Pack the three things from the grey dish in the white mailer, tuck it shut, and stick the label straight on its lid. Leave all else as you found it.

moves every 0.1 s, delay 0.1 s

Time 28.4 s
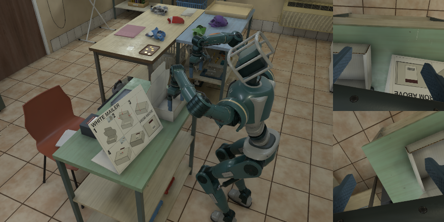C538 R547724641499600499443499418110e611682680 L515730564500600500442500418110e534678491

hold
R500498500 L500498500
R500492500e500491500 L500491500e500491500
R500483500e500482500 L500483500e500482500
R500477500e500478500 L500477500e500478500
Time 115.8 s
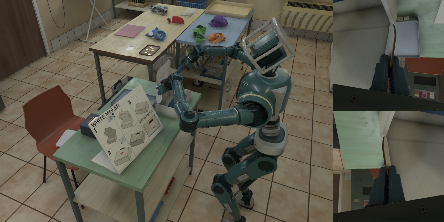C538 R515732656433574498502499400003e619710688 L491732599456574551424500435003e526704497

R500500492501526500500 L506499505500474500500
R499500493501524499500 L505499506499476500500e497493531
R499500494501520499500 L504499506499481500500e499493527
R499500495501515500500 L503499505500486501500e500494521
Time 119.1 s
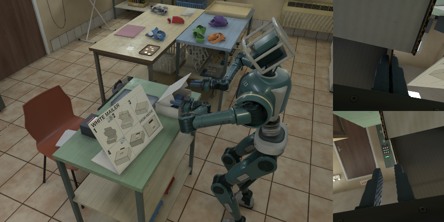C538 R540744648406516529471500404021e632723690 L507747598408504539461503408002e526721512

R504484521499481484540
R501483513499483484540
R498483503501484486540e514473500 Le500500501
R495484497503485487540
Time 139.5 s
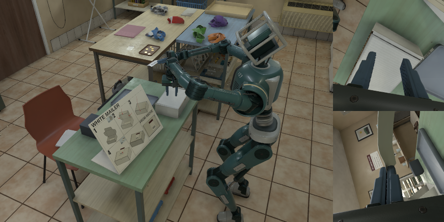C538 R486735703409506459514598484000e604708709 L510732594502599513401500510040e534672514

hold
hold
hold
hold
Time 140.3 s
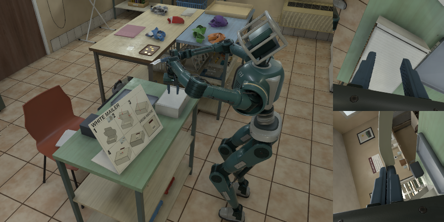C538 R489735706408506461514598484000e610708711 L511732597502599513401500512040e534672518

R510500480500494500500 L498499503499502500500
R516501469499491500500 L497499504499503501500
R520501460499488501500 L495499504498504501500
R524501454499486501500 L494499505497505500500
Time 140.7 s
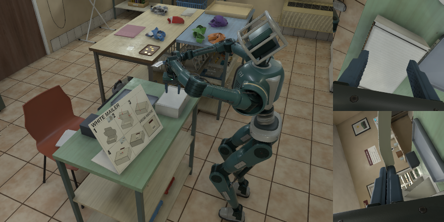C538 R494735696413506451515598485000e613708713 L510731598502599512401500516066e533672520

R526501451499485500500 L495499506497505500500
R526501449499484500500 L494499507498505501500
R527501448500484501500e504495502 L493498507498506502500
R527501449500484501500 L492498507497506501500
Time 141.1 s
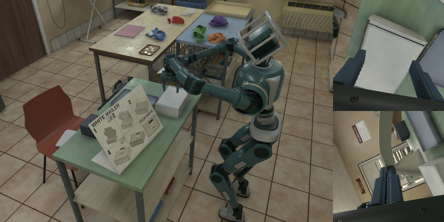C538 R506735674426504433517598488000e618708715 L508731601502600508403500524070e532672526

R527500450499484500500 L493498507497506501500e499496516
R527501450499484500500 L494499507497505501500e499496514
R526502450499486501500 L494499506497504501500
R522505451499490500500 L495500505498504501500
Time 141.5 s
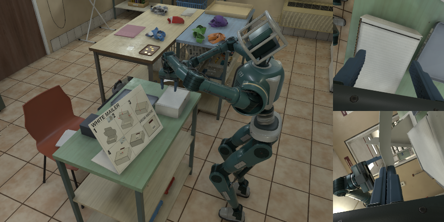C538 R518735652444503417519598491000e617706715 L505730604501600503405500532070e532672532

R516507455500494500500 L496499504499504501500
R511507464 L496498503499503501500
R507506475 L497499503499502500500
R504503487 L499500502499501500500
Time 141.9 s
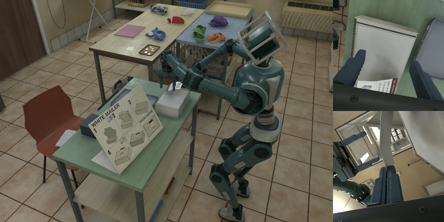C538 R525738634450503413519598492000e615709714 L503730606500600501407500537070e531672536

hold
hold
hold
R498509501 L499502503500500500475
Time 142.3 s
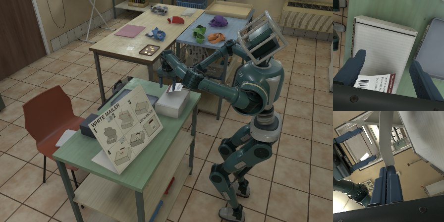C538 R525739632450503413519598492000e615710713 L503730606500600500407500537070e531672537

R496517501500501500500 L499505507
R497519501 L498508511
R499517500 L498509512
R501516499 L498508512
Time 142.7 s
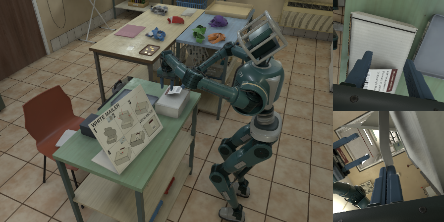C538 R524745632449503414519598492000e614714712 L502732610500600500407500538046e531674540

R503514498 L498508511
R503512499 L499507509
R503511499 L499505507
R502506499 L499503504
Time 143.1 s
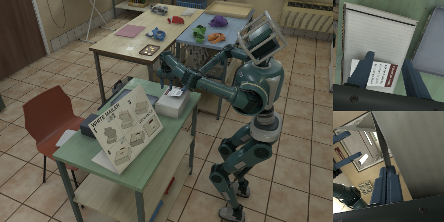C538 R525751632449503414519598492000e614718712 L501736614500600500407500538045e530676545

hold
R500500500
hold
L501500501500500500460
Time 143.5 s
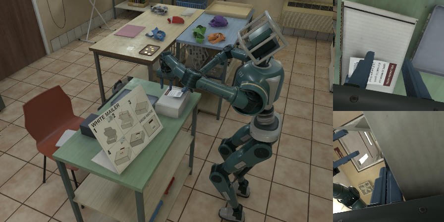C538 R526752631449503414519598492000e614719711 L501736615500600500407500537045e530677546

L502505508500500500460
R500500499500499500500 L504511517500500500460e501504516
L506518526e503507525
R499500499500499500500 L507522532
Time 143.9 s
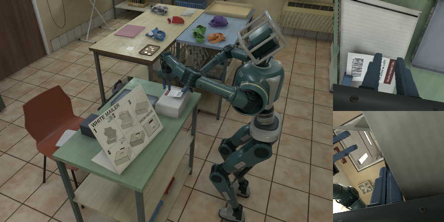C538 R526752631450503413519598492000e613719711 L503741622500600500407500537013e531679553

R499500500500499500500 L507522532
R500500500 L507520529
L505517520
L503514511
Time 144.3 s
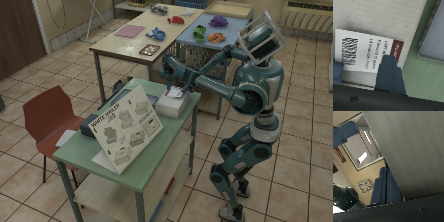C538 R525752631451503413519598492000e613719711 L505749633501600500407501537000e533684563

L501513505
L500513502
L500512501
R500500500500500500513 L500511500
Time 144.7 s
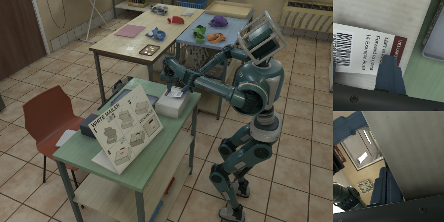C538 R525752631451503413519598492000e613719711 L506755635500600500407500537000e533688566

L500507500e501499500
Le501497500
hold
hold
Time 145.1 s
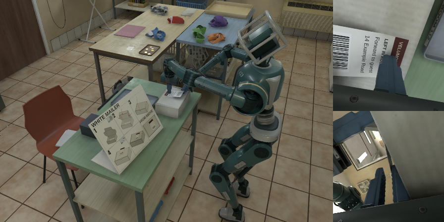C538 R525751631451503413519598493012e613718711 L506757636500600500407500537000e533689567

hold
R501502500 L500503500
R502499501 L500505500
R506498509
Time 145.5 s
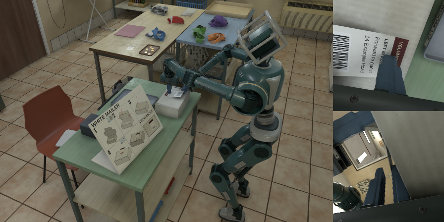C538 R525751631451503413519598493013e613718711 L506757636500600500407500537000e533689567

R511496518499500500540
R515487520499500500540e519486510
R517479520500500500540e522480511
R519471518500500500533
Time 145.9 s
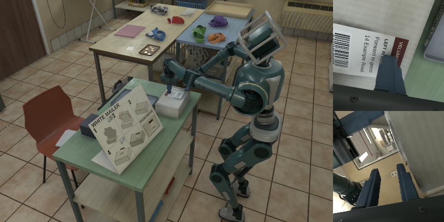C538 R531747638451503413519598492032e619714714 L506757636500600500407500537000e533689567

R518468515 L500504500
R514473512 L500497500
R510481508 L501490499
R506490504 L508487497
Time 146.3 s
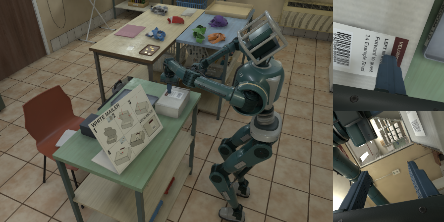C538 R538735645451503413519598493060e630706718 L506756636500600500407500537000e533689567

L516490494
R500500500 L519499492
L518507492
L511513495500500500500e498499495
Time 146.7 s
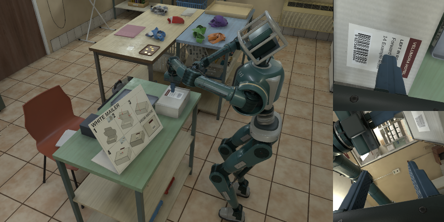C538 R539733645451503413519598493060e632705719 L513753633500600500407500537000e532685562

L504516499e499504501
L501511501e500504502
L500504500
L500498500
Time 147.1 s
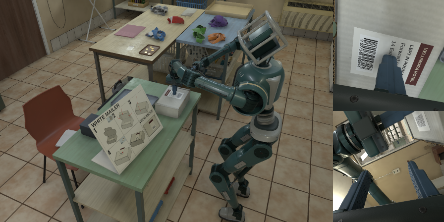C538 R539733645451503413519598493060e632705719 L515757632499600501407499537000e531685561

L502491500
L508487497
L516490493
L519498492
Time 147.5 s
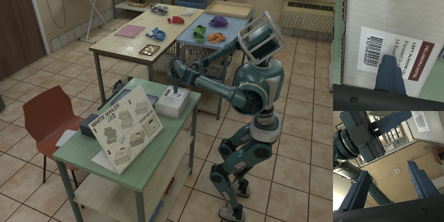C538 R539733645451503413519598493060e632705719 L517753631500600500407500537000e532683560

L518506493
L511513496e499500497
L504516498e499504502
L501511500
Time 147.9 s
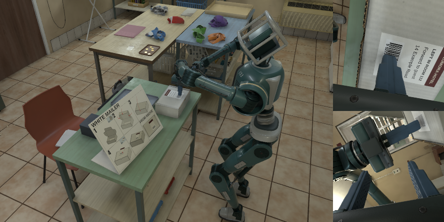C538 R539733645451503413519598493060e632705719 L524757628500600500407500537000e531681556

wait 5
R499500501
hold
hold
hold
L500506500
L500507500
hold
L500506500
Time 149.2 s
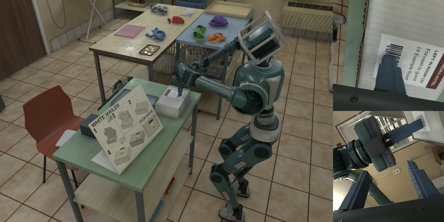C538 R539733645451503413519598493060e632705719 L524757628500600501407499537000e531682556

L500498500
L500489500499500500540
L500480500500500500540
L500475499500500500540
L496472494500500500540e503485492
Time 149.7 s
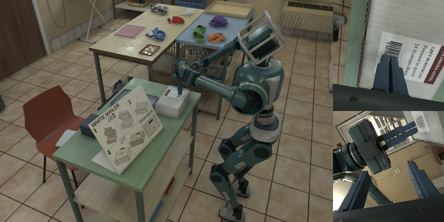C538 R539733645451503413519598493060e632705719 L524753628500600500407500537007e531680556

L492468488500500500540e503483486
L488468479500500500540e501485479
L484470473500500499540e500488473
L483473472500500499537e500490474
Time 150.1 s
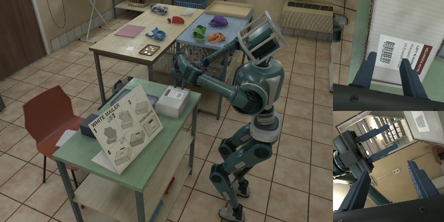C538 R539733645451503413519598493060e632705719 L520739623499600500407499537043e532673549

L485477475e501492478
L488482480
L492487486
L496494493
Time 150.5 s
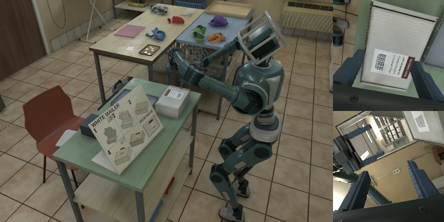C538 R539733645451503413519598493060e632705719 L514729612500600500407500538079e533670539

hold
L499500500
hold
hold
